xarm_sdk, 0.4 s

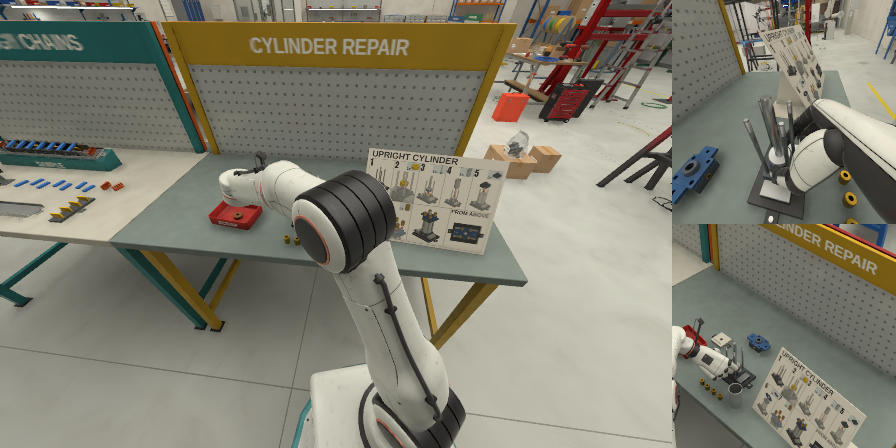R 672 131 76, 61 -21 -77, -32 -95 0, 25, tips 21 35 176, 21 98 178, 9 64 89, -15 61 80, -31 60 72. Base. Camera 23 145 589, 72 -11 -69, -16 -99 0
arm.set_servo_cartesian([671.9, 130.7, 75.9, 179.6, -39.9, -18.3])
arm.set_gripper_position(155)
arm.move_thumb(21.0, 34.7, 176.0)
arm.move_index(21.2, 97.5, 177.8)
arm.move_middle(9.2, 64.3, 88.6)
arm.move_ring(-14.6, 60.6, 79.7)
arm.move_little(-31.2, 59.6, 72.3)
base.move(0.0, 0.0, 0.0)

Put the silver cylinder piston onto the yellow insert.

arm.set_servo_cartesian([672.7, 130.9, 74.8, 179.6, -39.9, -18.2])
arm.set_gripper_position(187)
arm.move_thumb(20.8, 31.0, 176.2)
arm.move_index(20.9, 101.5, 178.2)
arm.move_middle(9.2, 64.3, 88.5)
arm.move_ring(-14.1, 60.4, 79.1)
arm.move_little(-30.6, 59.6, 72.3)
